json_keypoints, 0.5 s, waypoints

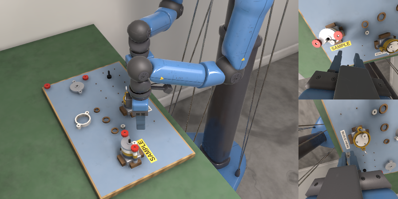R 319 -32 125, 0 1 -100, 100 -10 0, 14. L 417 157 136, 0 0 -100, -49 -87 0, 39. Base. Camera 779 864 1004, -35 -63 -70, -87 49 0
{"right": {"points": [318.8, -32.9, 245.0, 302.4, -30.4, 124.9, 335.9, -33.7, 125.0]}, "left": {"points": [416.9, 156.7, 255.7, 402.2, 131.0, 135.7, 431.0, 182.7, 135.7]}, "base": [0.0, 0.0, 0.000]}

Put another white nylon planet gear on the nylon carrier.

{"right": {"points": [382.5, -24.1, 254.6, 372.9, -22.2, 134.6, 392.5, -26.2, 134.6]}, "left": {"points": [417.7, 157.1, 255.4, 402.9, 131.3, 135.4, 431.7, 183.0, 135.3]}, "base": [0.0, 0.1, 0.000]}
